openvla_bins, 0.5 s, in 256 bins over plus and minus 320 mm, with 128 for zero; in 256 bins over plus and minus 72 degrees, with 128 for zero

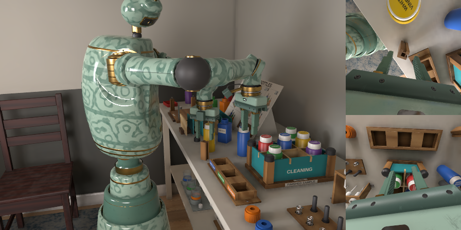R 263 48 1029, 3 96 27, -43 -23 87, 40. L 131 86 1236, 4 96 27, 86 10 -50, 50. Base. Camera 1325, -4 -96 -27

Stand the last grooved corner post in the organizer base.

128 128 128 128 128 128 93 128 143 132 128 140 131 115 128 128 128
